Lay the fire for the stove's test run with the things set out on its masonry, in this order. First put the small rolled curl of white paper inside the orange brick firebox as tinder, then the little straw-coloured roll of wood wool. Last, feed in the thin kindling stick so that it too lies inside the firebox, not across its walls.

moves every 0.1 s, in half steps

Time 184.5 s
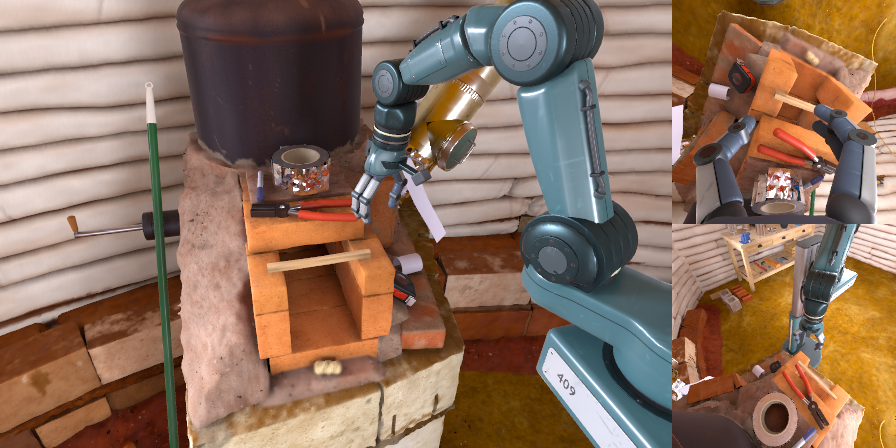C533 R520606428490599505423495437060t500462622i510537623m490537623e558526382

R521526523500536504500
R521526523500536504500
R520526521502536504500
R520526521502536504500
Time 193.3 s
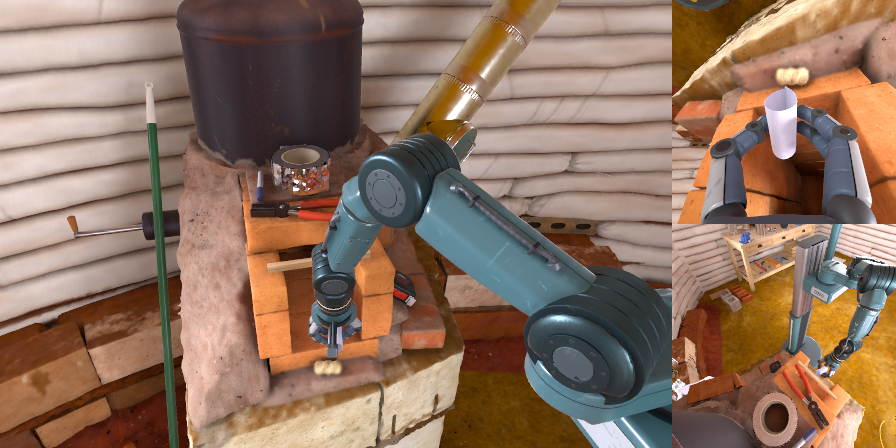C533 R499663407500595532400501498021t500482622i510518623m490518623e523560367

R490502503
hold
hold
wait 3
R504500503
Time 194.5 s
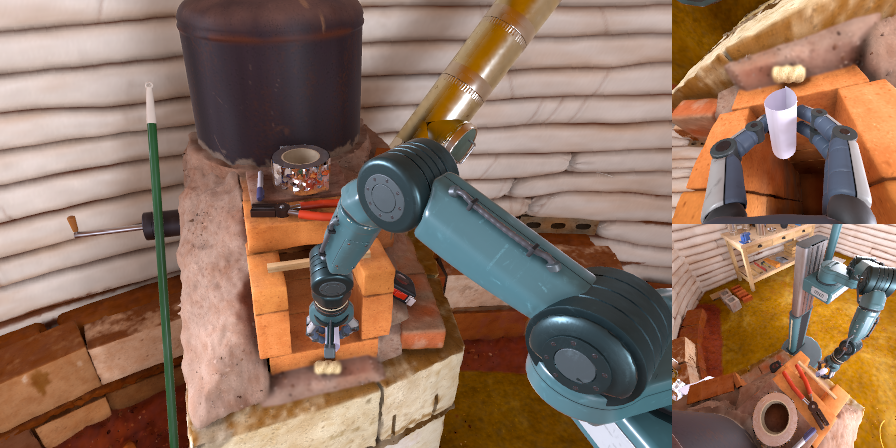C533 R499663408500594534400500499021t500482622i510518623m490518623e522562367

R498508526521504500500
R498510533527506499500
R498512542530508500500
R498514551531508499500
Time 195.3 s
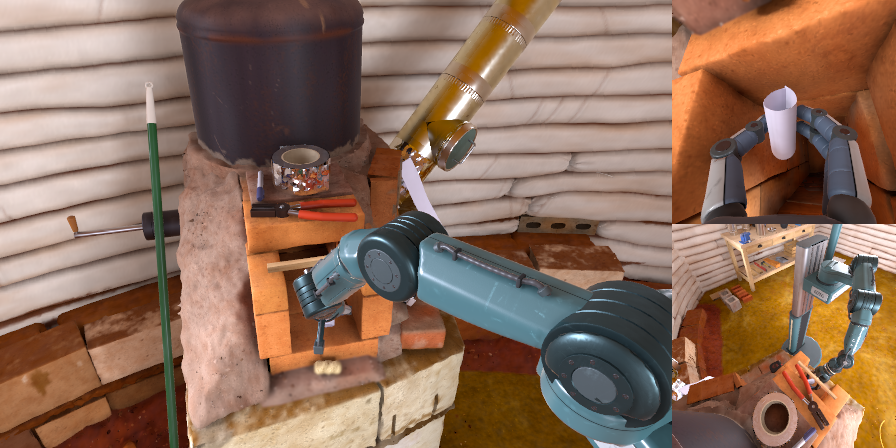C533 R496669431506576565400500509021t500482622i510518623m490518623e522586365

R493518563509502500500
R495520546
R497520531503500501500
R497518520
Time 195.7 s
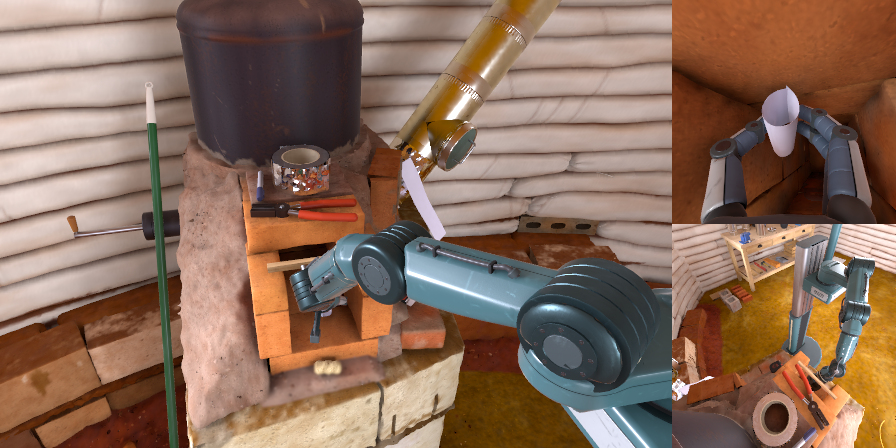C533 R495674442507573568401500510021t500482622i510518623m490518623e521594373

R499510510
hold
hold
hold
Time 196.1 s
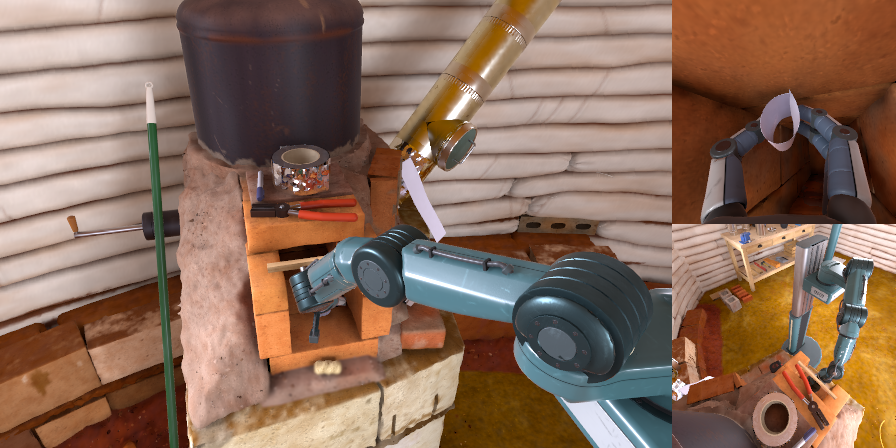C533 R494675443507573568400500510021t500482622i510518623m490518623e521596374

hold
hold
Rt500495500i500505500m500505500
Rt500486501i500514501m500514501
Rt500480500i500520500m500520500
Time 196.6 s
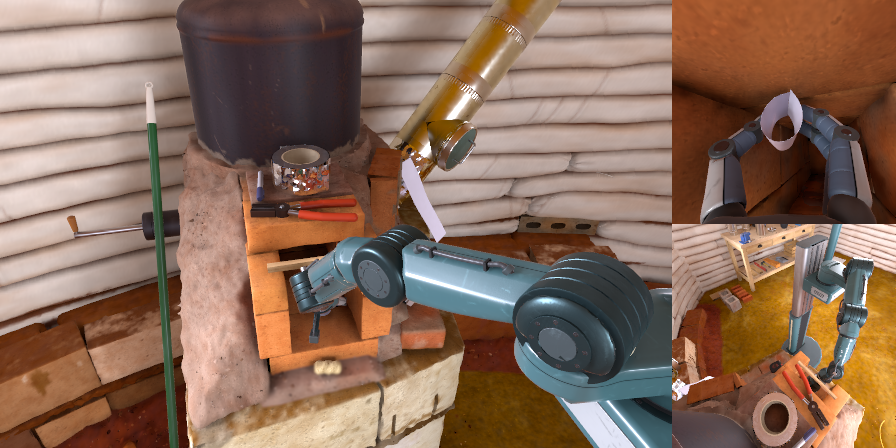C533 R494675443507573568400500510029t500478622i510522623m490522624e521596374

Rt500482500
Ri500511499m500511499
hold
hold
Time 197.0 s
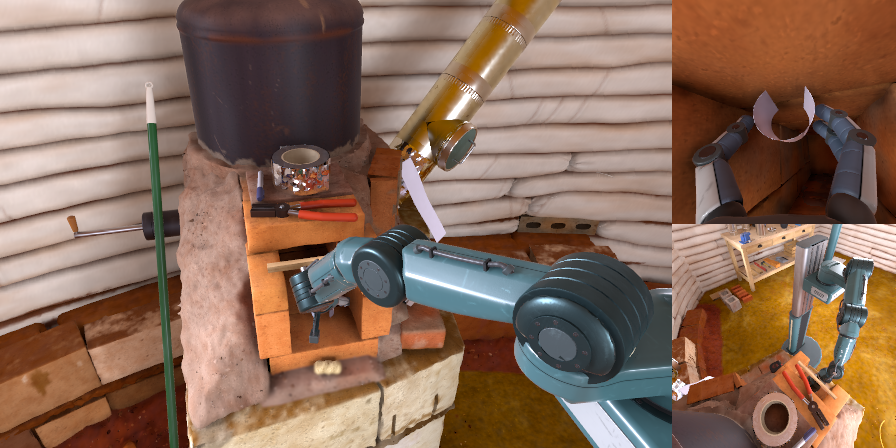C533 R494675443507573568400500510062t500461622i510538623m490538623e521596374

R502496499
R500486488498500501500
R499474473494500501500
R498460451489498501500
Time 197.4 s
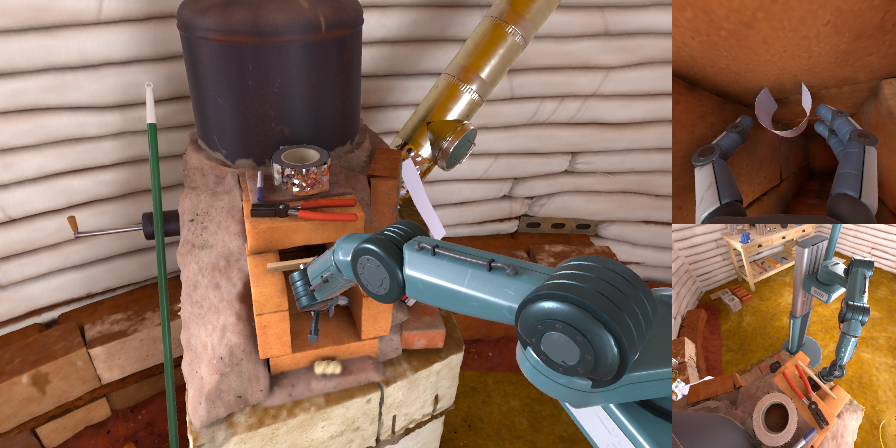C533 R494673441506574566400500510064t500460622i510539623m490539623e521592372

R500456434484494500500
R504466420478488501500
R512484414473482501500
R516502416475478500500
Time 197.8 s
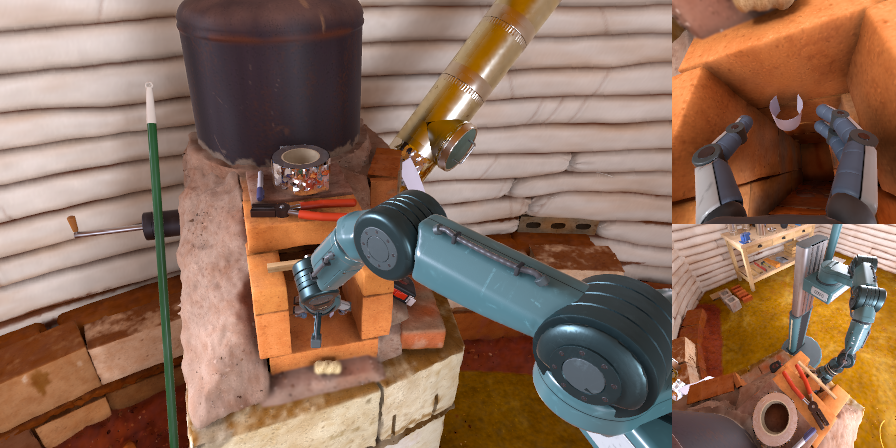C533 R494666425501584555400500501064t500460622i510539623m490539623e522577366

R515514423478478498500
R513522436486478499500
R513528448494480501500
R511528462500484500500
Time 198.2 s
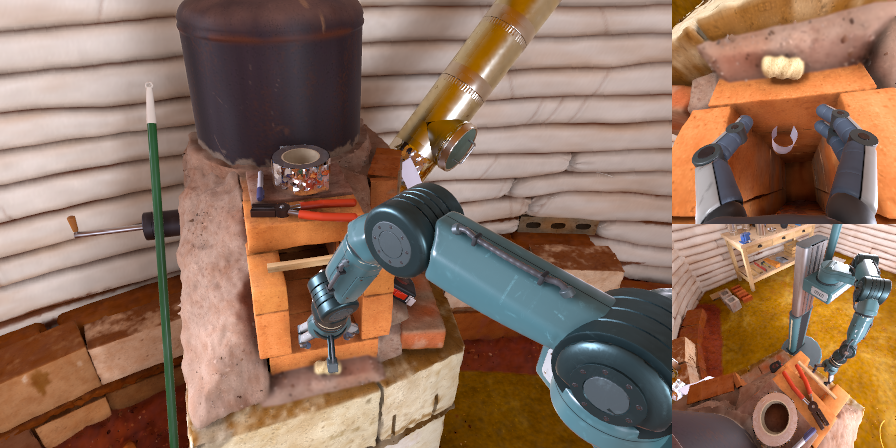C533 R497671410493589545401500485064t500460622i510539623m490539623e525574360

R509522475503488501500
R506512490
R504504498500498500500
hold
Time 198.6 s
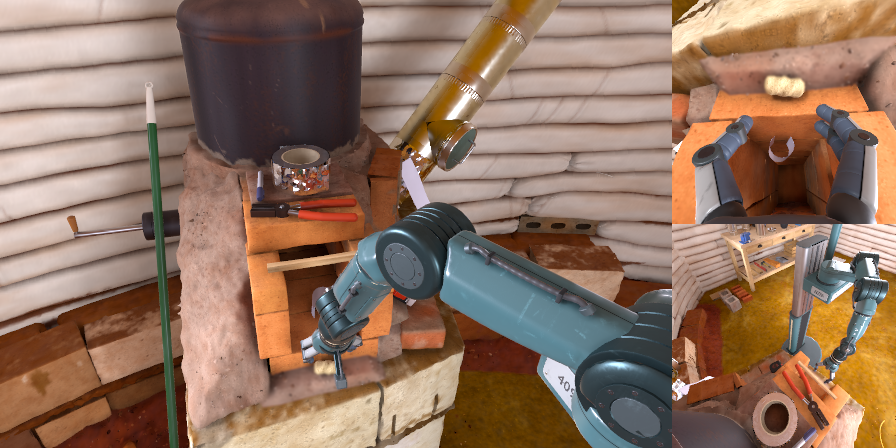C533 R498674407490588546402500479064t500460622i510539623m490539623e527577357

hold
hold
R501518502500502500500t500497500i500504500m500503500
R500538504500504500500
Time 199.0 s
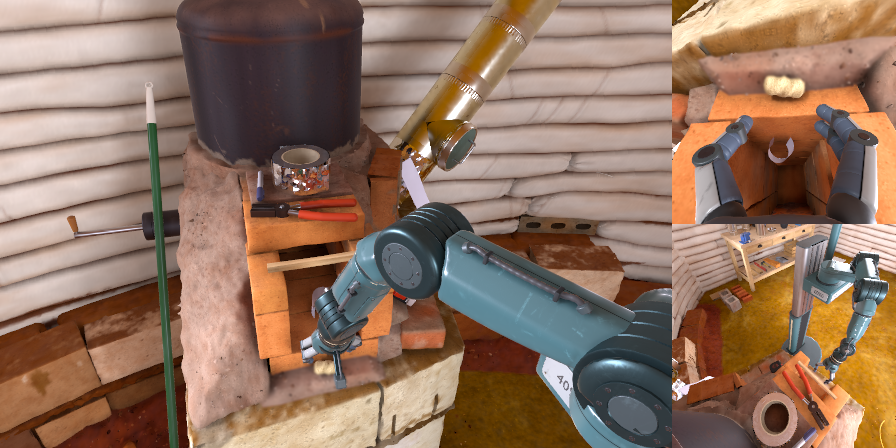C533 R498675407491588546402500480065t500460622i510539623m490539623e527578357

R498548505500506500500t500497500i500503500m500503500
R498548508500506500500
R499542507501506502500
R500532504
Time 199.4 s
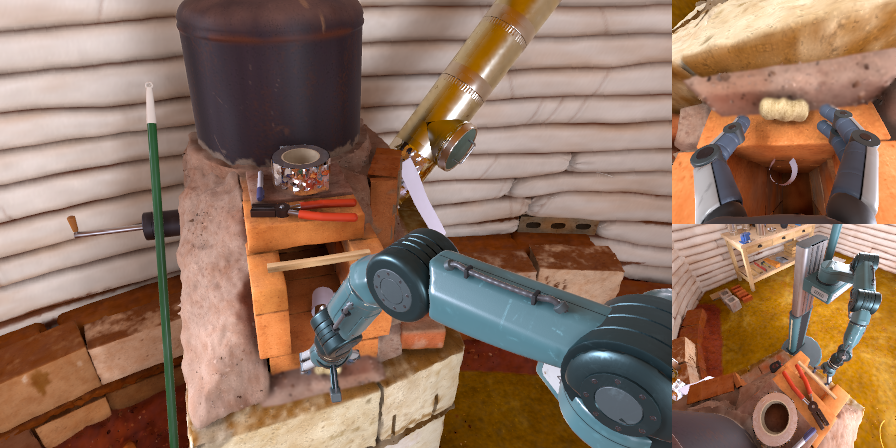C533 R497686408493588547401500484070t500457622i510542623m490542623e525588359

R501516502500502500500
hold
hold
Rt500506500i500496500m500496500
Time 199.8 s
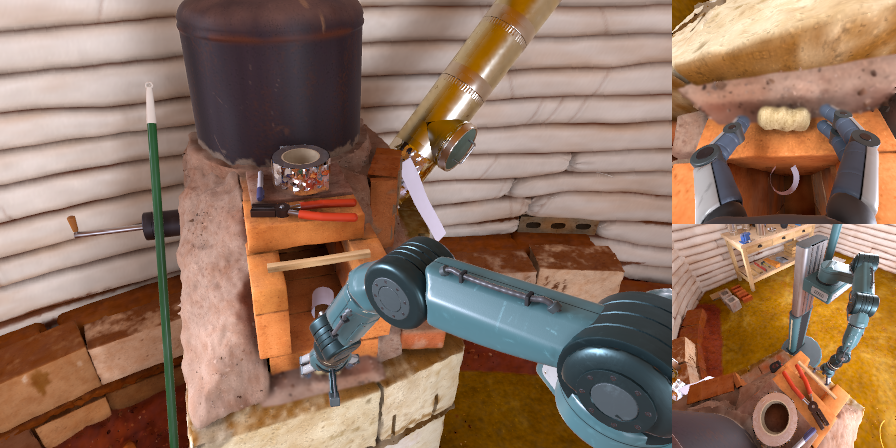C533 R497688409493588547401500485070t500457622i510542623m490542623e525591359

Rt500513500i500488500m500488500
Ri500488500
Ri500488500m500488500
Rt500506500i500488500m500488500
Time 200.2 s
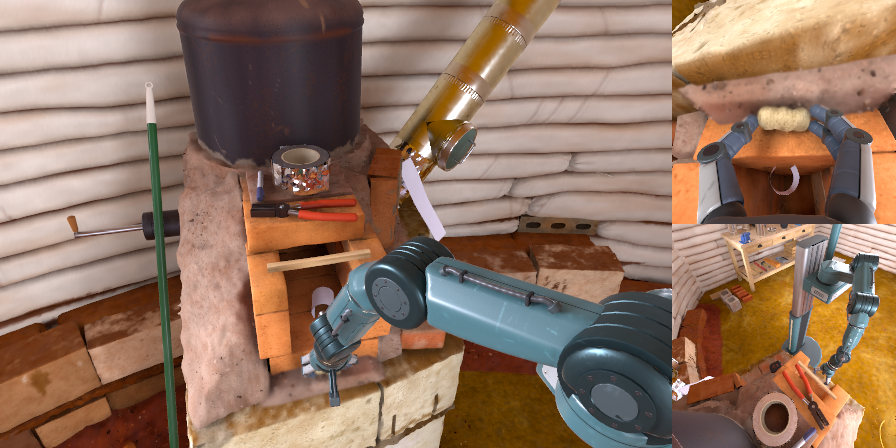C533 R497688409493588547401500485050t500467623i510532623m490531623e525591359

Rt500502500i500499500m500499500
Rt500506499i500499500m500499500
R503500501i500500499m500499499
R503496501t500508498i500497499m500496499
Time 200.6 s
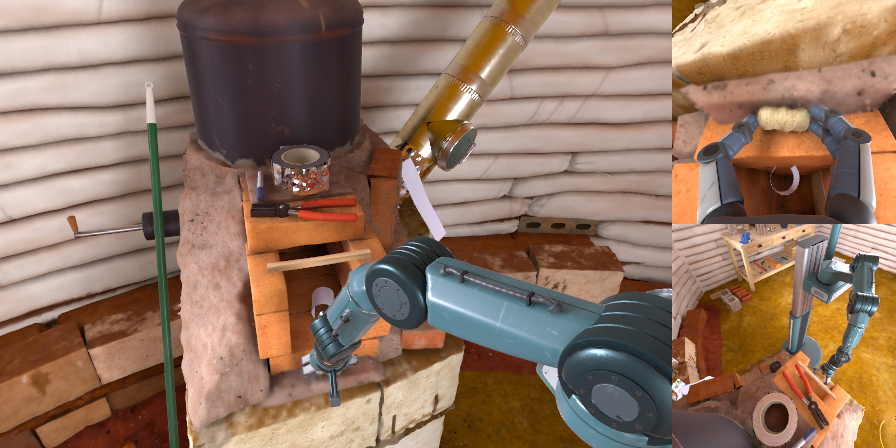C533 R497688409493588547401500485050t500468622i510532623m490532623e525591359

R504482498501504502500t500507499i500496499m500495499
R507464496501510502500
R512446498501518502500
R514436501502522504500m500493499
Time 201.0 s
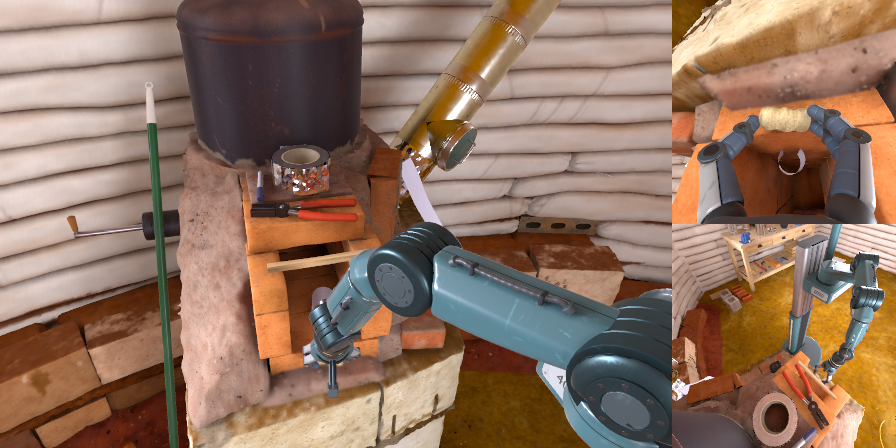C533 R498679408496588548400499494048t500469622i510530623m490533623e525584358

R510444518502526504500
R507460537502530504500
R501482552502528504500
R497496557502524504500
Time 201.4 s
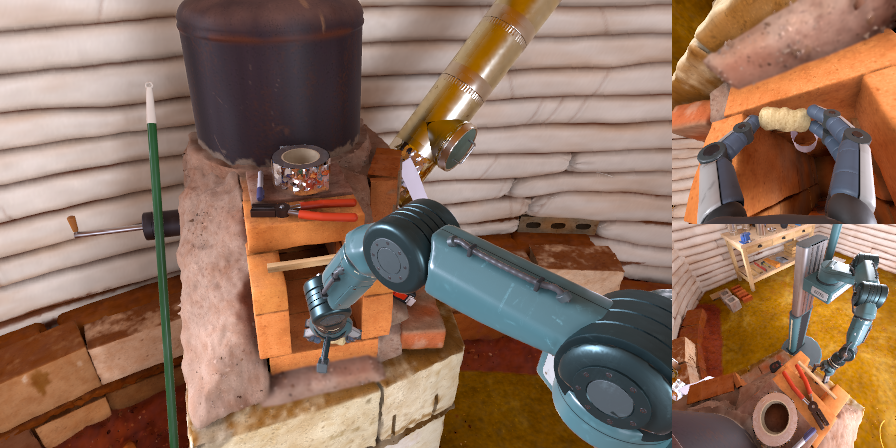C533 R499672416504587549401496514048t500469622i510530623m490532623e524578361

R498508551502520504500
R499516544503514501500
R501520531503508501500
R502518520
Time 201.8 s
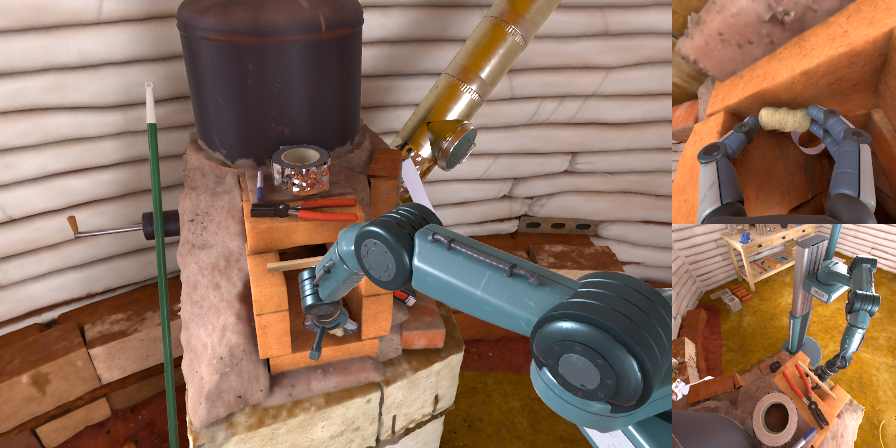C533 R499676425508586550403495524048t500469622i510530623m490532623e522584368

R502510508
hold
hold
hold
R503500501t500503500i500499500m500496500
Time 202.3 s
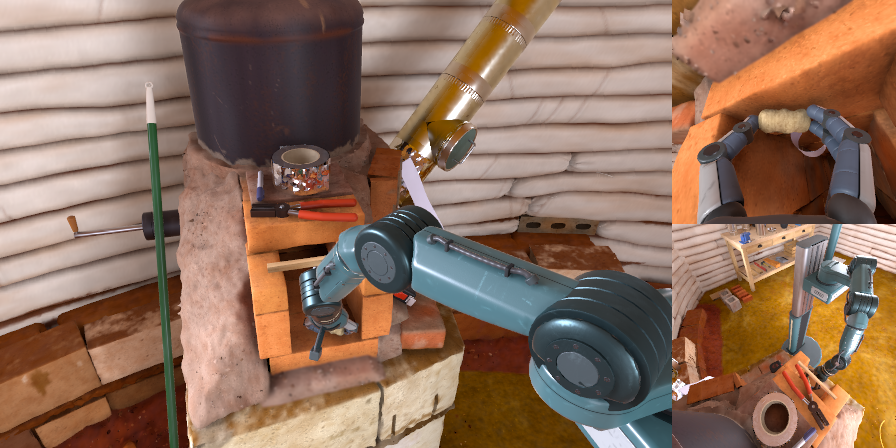C533 R499676425508586550403495524048t500469622i510529623m490532623e522585369

Rt500499500i500501500m500500501
Rt500498500i500502500m500502500
Rt500497500i500503500m500503500
Rt500496500i500504500m500504499
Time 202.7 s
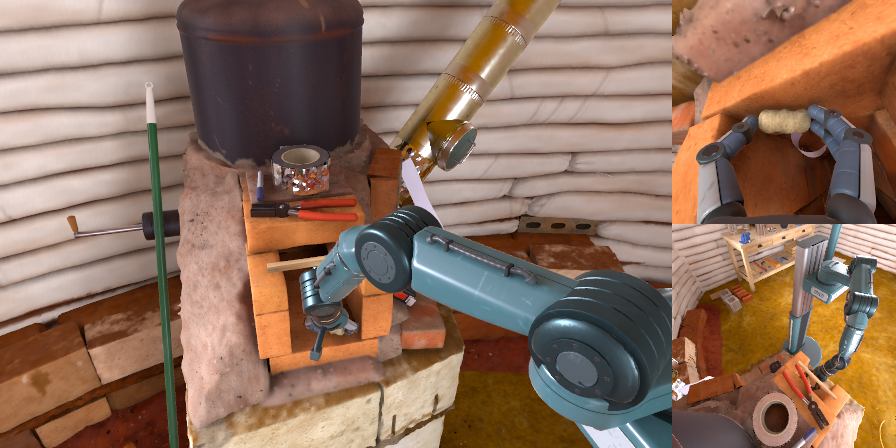C533 R499677425507586550403495524051t500467622i510531623m490535624e522585369

Rt500494500i500508500m500506499
Rm500503500
Rt500496500
hold
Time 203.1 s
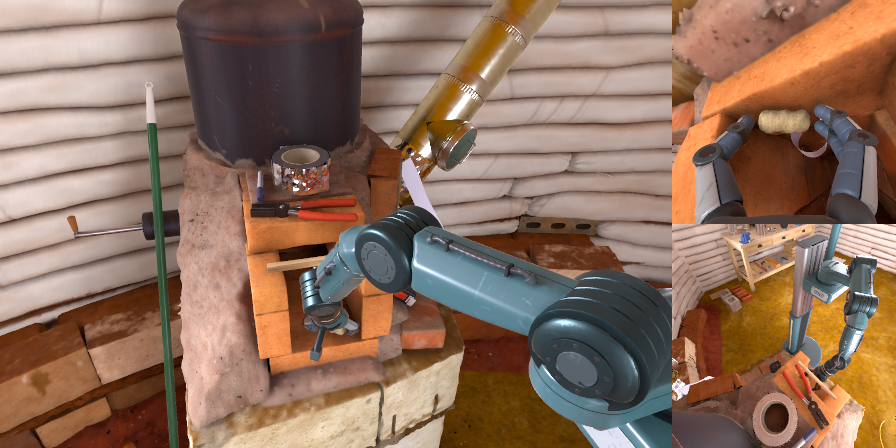C533 R499677425507586550403495523063t500461622i510538623m490539623e522585369

hold
R502488495498502501500
R500472484496504502500
R499452473492510502500
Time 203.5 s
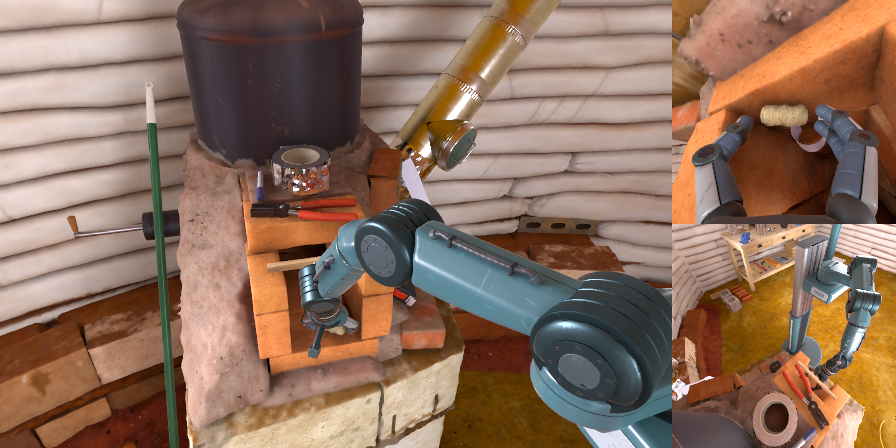C533 R499673423508587548404494526063t500461622i510538623m490539623e522582368

R498434462489516504500
R498430458486522508500
R497438461482528510500
R495446466480530509500
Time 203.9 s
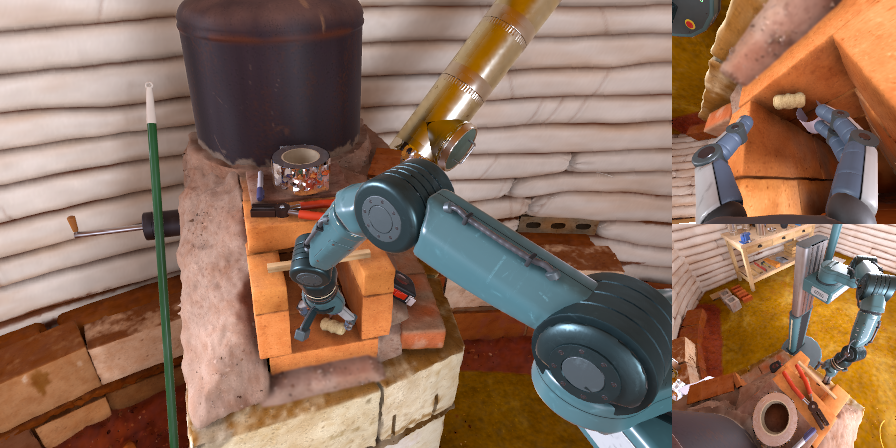C533 R498659414510592537410493543063t500460622i510538623m490539623e521567366

R495450471478530510500
R496450472479530511500
R495446473482530512500
R492442477486532512500
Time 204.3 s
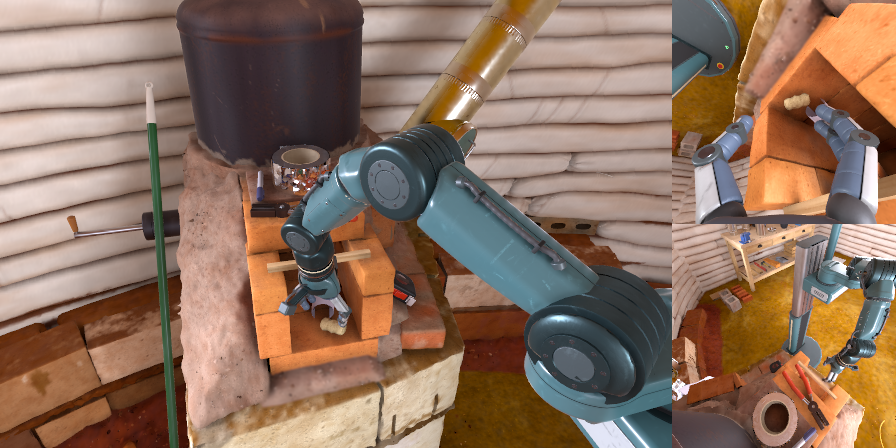C533 R496648408508597522422493563063t500460622i510538623m490539623e523557366

R490438485491534509500
R486436496496534509500
R482432505500534509500
R481434511504536507500
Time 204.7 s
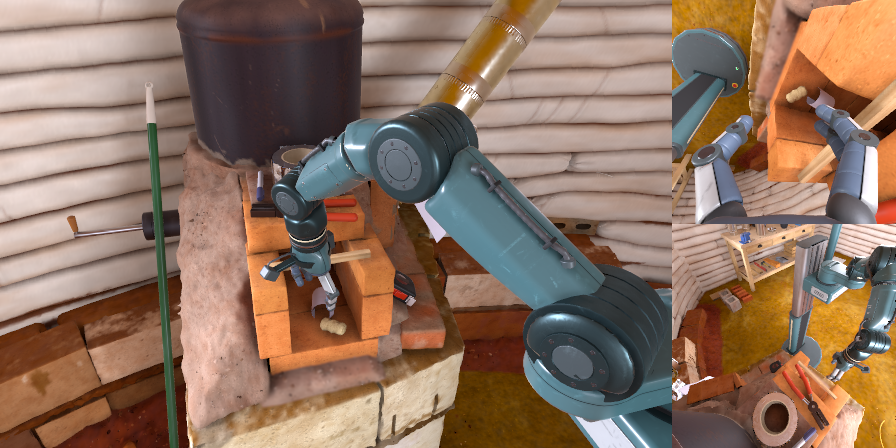C533 R492634408507598518441489580063t500460622i510538623m490539623e525550364

R480438518503536505500
R479448528503534505500
R477460537505532504500
R478474544505528504500
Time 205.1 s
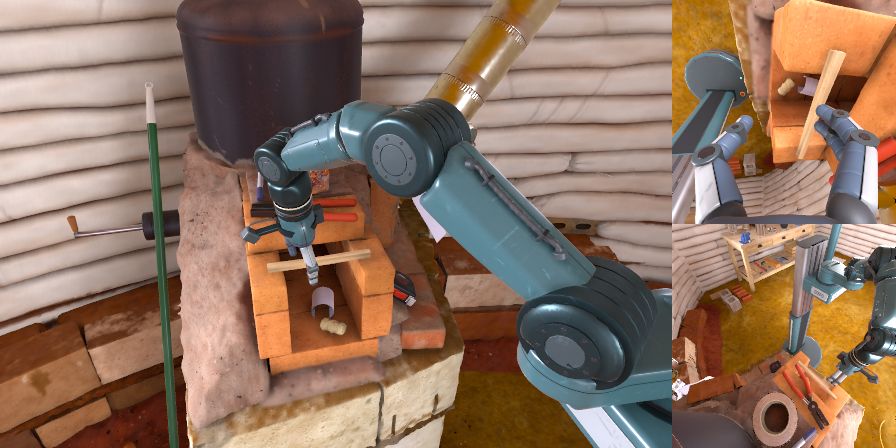C533 R487624414508598519464485592063t500460622i510538623m490539623e524550366

R482484546504524503500
R485490540504520503500
R489492534503514501500
R493494520503508501500
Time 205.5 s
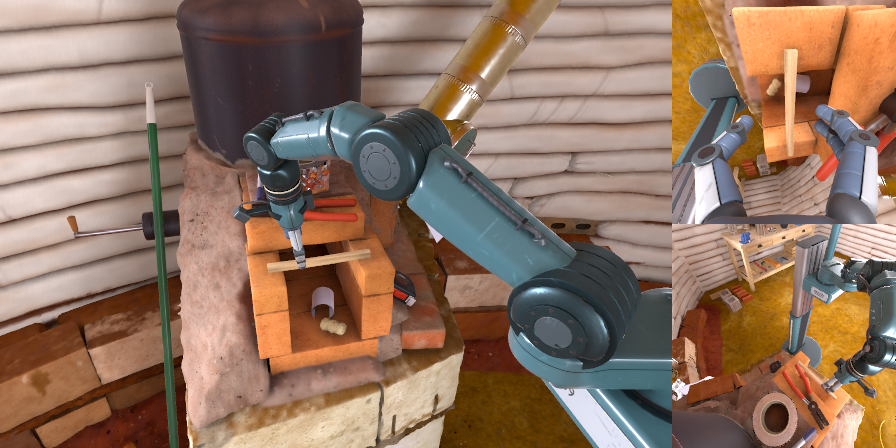C533 R483622422510598520476483596063t500460622i510538623m490539623e521555373

R499498507
hold
hold
hold
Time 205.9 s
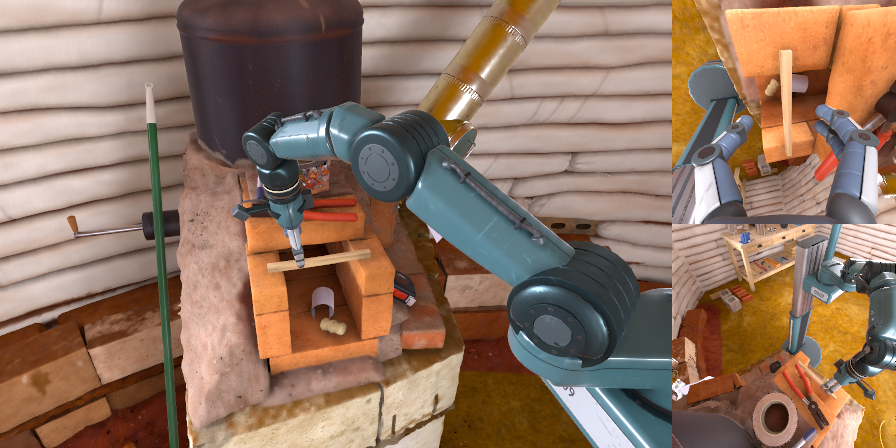C533 R483622423509597520477482596063t500460622i510538623m490539623e521556374

hold
R502514504t500505500i500495501m500496500
R500530509t500512500i500487501m500489500
R500540512t500512500
R501542511500502500500t500512500i500488500m500488500
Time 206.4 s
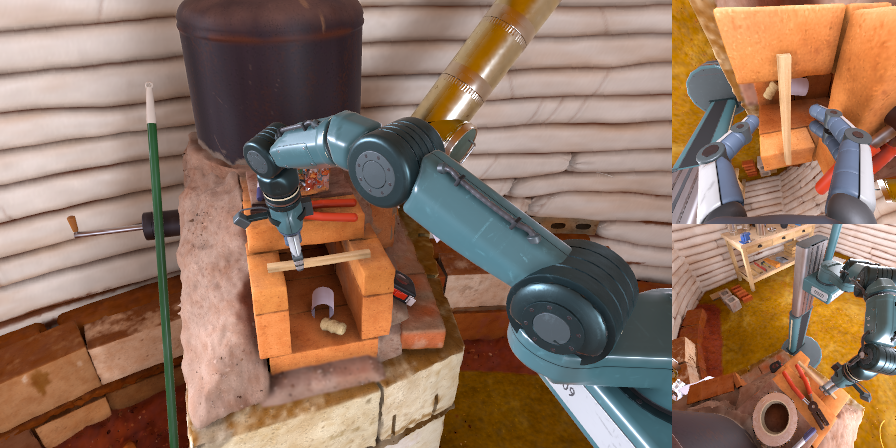C533 R483628424510597520477483596047t500469622i510530624m490531624e520559376

R500536509t500502500i500498500m500498500
R500526504t500507499i500495499m500494499
R503512501t500502500i500499500m500498500
Rt500506499i500494499m500494499
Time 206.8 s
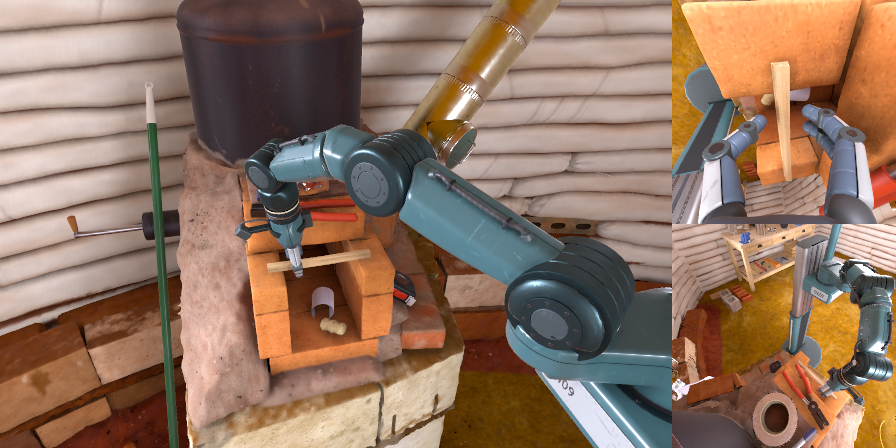C533 R482634426510597520477483596034t500476622i510524623m490525623e519563378

R504498498t500502500i500498500m500497500
Rt500504499i500497499m500497499
Rt500502500i500497500m500497500
Rt500504500i500496500m500495500
Rt500503501
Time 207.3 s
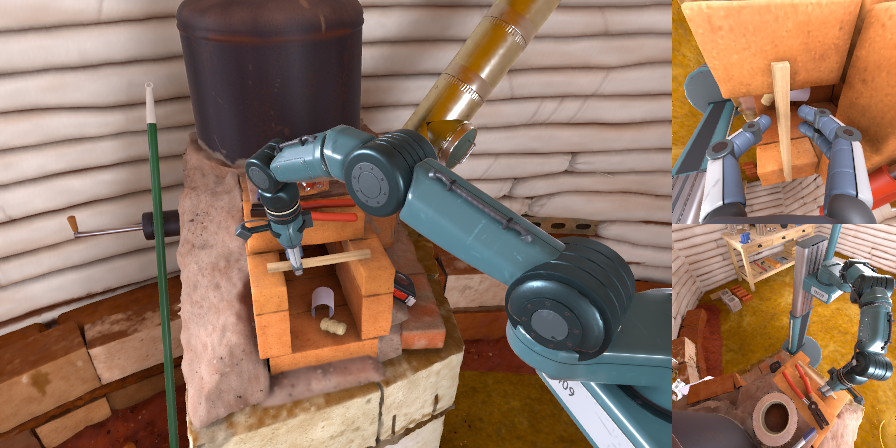C533 R482634426510597520477483596026t500480621i510520623m490521623e519563378

Rt500503500i500496500m500496500
Rt500504500i500496500m500496500
Rt500504500i500496500m500496500
Rt500504500i500496500m500496500
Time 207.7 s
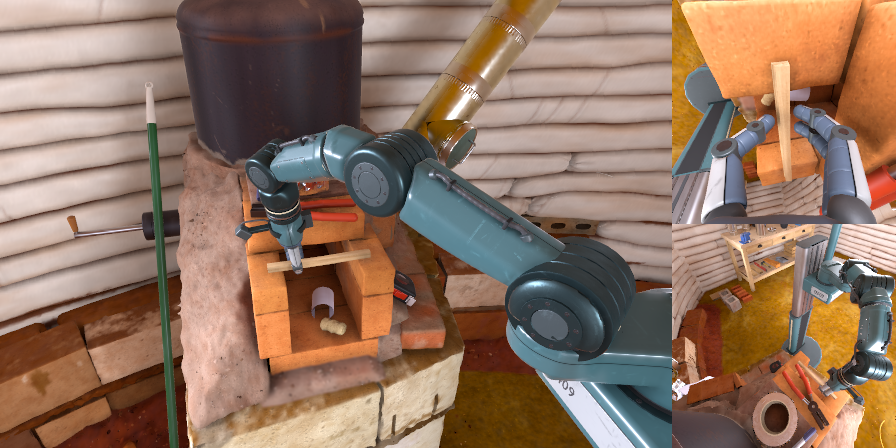C533 R482634426510597520477483596017t500484622i510516623m490516623e519563378

Rt500504500i500496500m500496500
Rt500504500i500496500m500496500
Rt500504500i500496500m500496500
Rt500502500i500495500m500495500
Ri500499499m500498499
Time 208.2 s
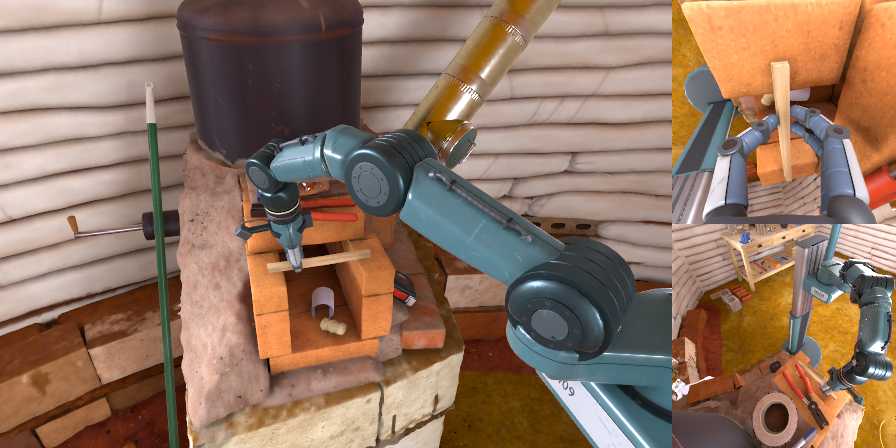C533 R482634426510597520477482596009t500488622i510512623m490512623e519563378

Rt500507497i500495498m500495498
Rt500512494i500492496m500492496
R504496498t500513493i500491496m500491496
R504482491500492500500t500513494i500490496m500490496
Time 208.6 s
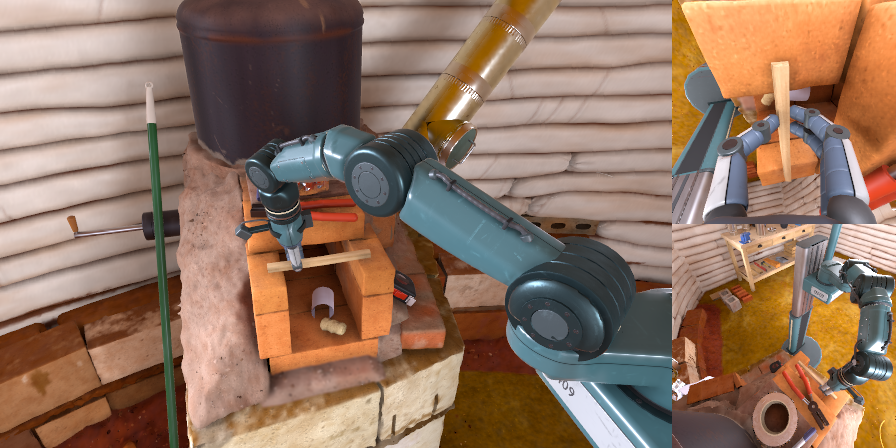C533 R482634426510597520477483596007t500489621i510511623m490511623e519563377

R507466483500484500500
R511464474500476500500
R517472468500470500500
R518484465500466500500
